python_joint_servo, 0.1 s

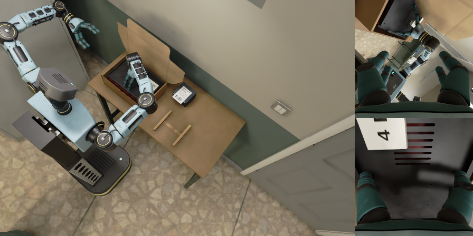R joints 99 11 -101 75 101 -83 -118, 511 -7 114, 0 0 -100, -100 0 0, 112, tips 19 -86 120, 19 83 122, -19 83 122, -19 -86 120. L joints -12 126 2 94 13 77 -61, 451 260 337, 7 -92 -40, 63 -27 73, 99, tips 19 58 131, 19 -57 131, -19 -58 131, -19 57 131. Torso joints 690. Base. Camera -50 -628 1486, 35 17 -92, 62 -78 10
right.servo_j([1.727, 0.197, -1.763, 1.307, 1.759, -1.456, -2.053])
right.gripper.move(0.112)
right.move_thumb(0.019, -0.086, 0.120)
right.move_index(0.019, 0.083, 0.122)
right.move_middle(-0.019, 0.083, 0.122)
right.move_ring(-0.019, -0.086, 0.120)
left.servo_j([-0.211, 2.191, 0.028, 1.636, 0.231, 1.351, -1.068])
left.gripper.move(0.099)
left.move_thumb(0.019, 0.058, 0.131)
left.move_index(0.019, -0.057, 0.131)
left.move_middle(-0.019, -0.058, 0.131)
left.move_ring(-0.019, 0.057, 0.131)
torso.move(0.690)
base.move(0.000, 0.000, 0.000)

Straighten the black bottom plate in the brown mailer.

right.servo_j([1.789, 0.193, -1.745, 1.312, 1.808, -1.501, -2.045])
right.move_thumb(0.018, -0.110, 0.092)
right.move_index(0.019, 0.117, 0.074)
right.move_middle(-0.019, 0.117, 0.074)
right.move_ring(-0.019, -0.116, 0.079)
left.servo_j([-0.212, 2.191, 0.028, 1.637, 0.231, 1.350, -1.069])
left.gripper.move(0.100)
left.move_index(0.019, -0.058, 0.131)
left.move_ring(-0.019, 0.058, 0.131)
